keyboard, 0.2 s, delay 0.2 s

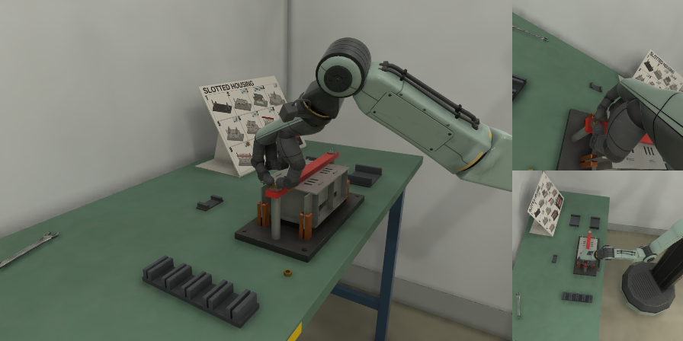R 34 263 654, -3 100 2, -60 -4 80, 0, tips 20 42 129, 26 68 132, 9 53 79, -13 50 70. Base. Camera 390, -1 33 94, 100 2 0

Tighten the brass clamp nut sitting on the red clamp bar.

> thumb 0 2 -2 index 0 -1 -2 middle 0 0 -1 ring 0 0 -1
